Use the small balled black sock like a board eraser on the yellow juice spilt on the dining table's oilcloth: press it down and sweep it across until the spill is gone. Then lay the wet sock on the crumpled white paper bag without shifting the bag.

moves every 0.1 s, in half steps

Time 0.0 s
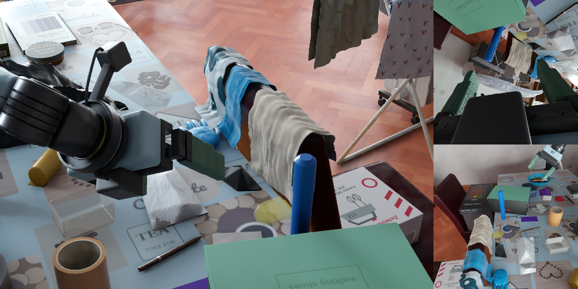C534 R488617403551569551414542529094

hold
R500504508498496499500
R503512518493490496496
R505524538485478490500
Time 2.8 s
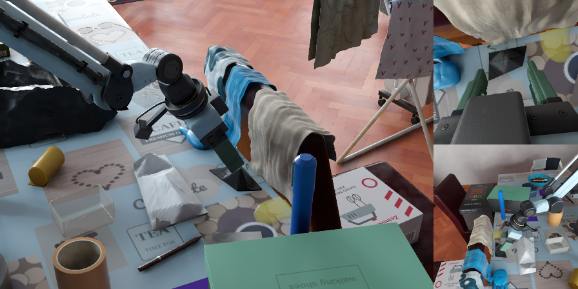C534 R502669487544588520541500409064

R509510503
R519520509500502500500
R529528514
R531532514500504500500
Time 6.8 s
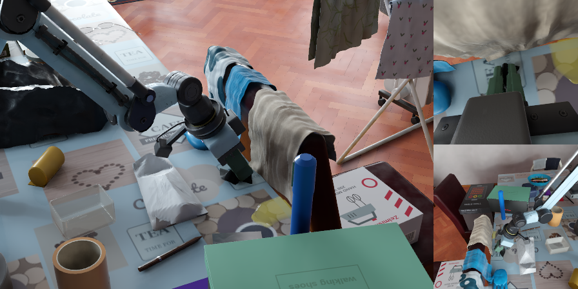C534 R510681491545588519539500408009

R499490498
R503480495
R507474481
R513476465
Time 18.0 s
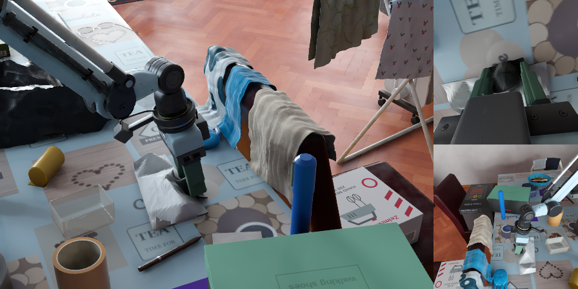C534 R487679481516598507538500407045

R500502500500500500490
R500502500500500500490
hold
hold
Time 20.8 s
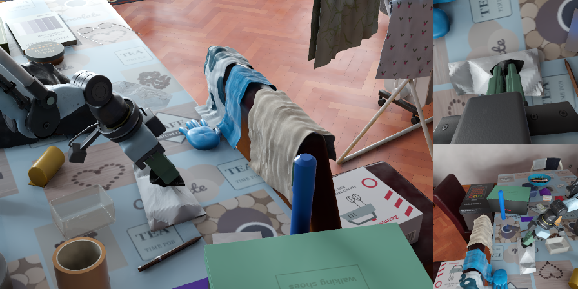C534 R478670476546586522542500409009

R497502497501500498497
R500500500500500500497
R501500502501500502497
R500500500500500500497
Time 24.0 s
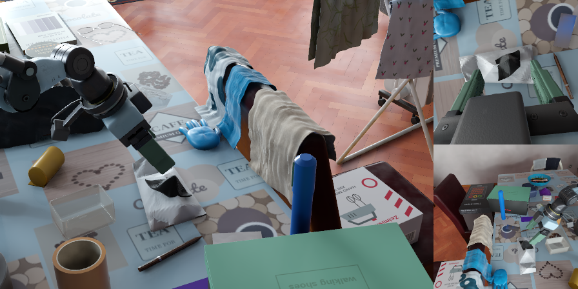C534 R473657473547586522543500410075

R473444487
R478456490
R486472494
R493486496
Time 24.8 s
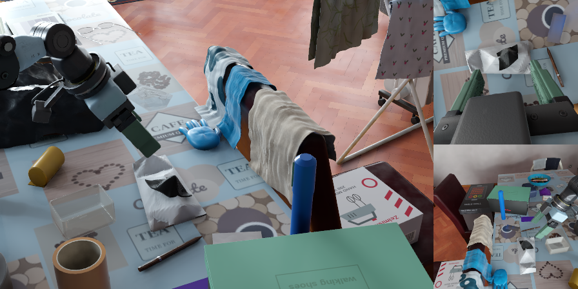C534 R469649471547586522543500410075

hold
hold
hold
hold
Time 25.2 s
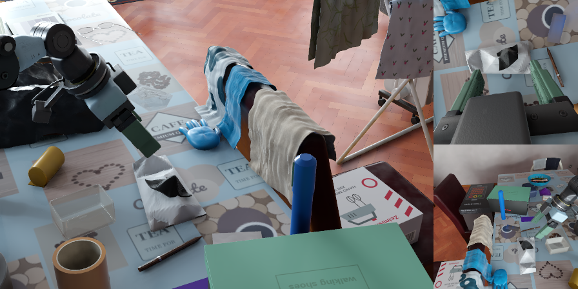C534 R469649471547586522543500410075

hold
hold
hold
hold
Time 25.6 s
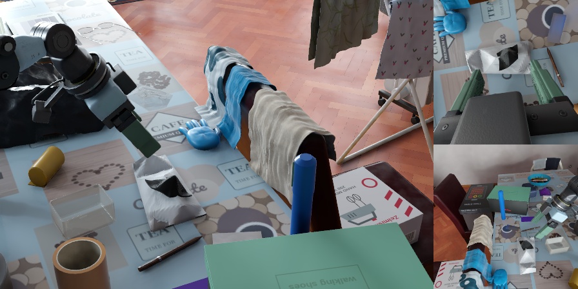C534 R469649471547586522543500410075

hold
hold
hold
hold
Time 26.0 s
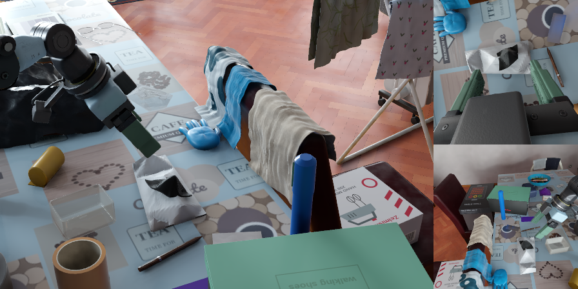C534 R469649471547586522543500410075

done
